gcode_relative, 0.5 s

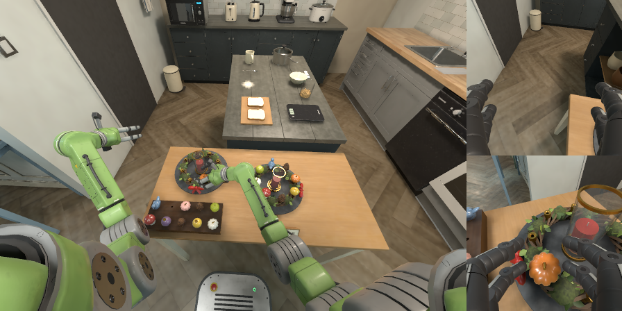R 546 176 909, 28 77 -57, 94 -33 0, 48, tips 18 -33 146, 18 31 147, -18 32 146, -18 -32 147. L 630 521 1089, 80 15 -58, 18 -98 0, 126, tips 18 74 147, 18 -74 147, -18 -74 147, -18 74 147. Base. Head 3 50. Camera 110 6 1601, 63 3 -77, 5 -100 0

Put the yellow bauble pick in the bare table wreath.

T1 G91 G1 X-1.0 Y0.8 Z11.6 A0.0 B0.0 C0.0 S59.9
T1 M100 (thumb) 0.0 -1.2 -0.1
T1 M100 (index) 0.0 2.6 0.0
T1 M100 (middle) 0.0 1.8 0.0
T1 M100 (ring) 0.0 -1.5 0.0
T2 G91 G1 X0.3 Y0.1 Z7.7
